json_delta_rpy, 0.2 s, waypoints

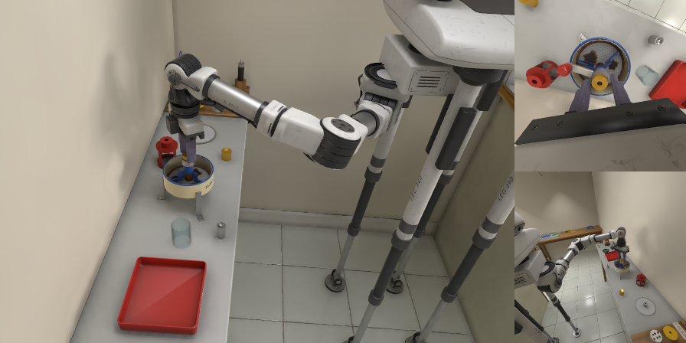R 763 131 164, 0 -1 -100, -44 90 -1, 36. Camera 684 981 801, -9 -77 -63, -100 6 7

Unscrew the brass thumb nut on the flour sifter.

{"arm": {"position": {"x": -0.1, "y": -0.6, "z": 0.0}, "rotation": {"roll": 0.0, "pitch": 0.0, "yaw": 0.1}, "grip": 0.16}}
